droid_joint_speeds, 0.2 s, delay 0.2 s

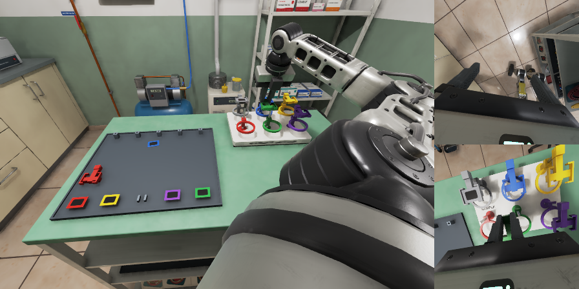R joints 111 109 -94 95 74 -92 35, 281 -648 1009, 19 -24 -95, -78 -63 0, 15. L joints -30 124 33 98 118 -84 25, 420 358 1068, 0 0 -100, 0 -100 0, 110. Torso joints 401. Base. Head -55 40. Camera 89 -70 1284, 44 -63 -64, -82 -57 0

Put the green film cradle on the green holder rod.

[-0.03, 0.09, -0.01, -0.02, 0.00, 0.08, -0.10, 1.00, 0.00, 0.00, 0.00, 0.00, 0.00, 0.00, 0.00, 0.00, 0.000, 0.000, 0.000, 0.00, 0.00, 0.00]
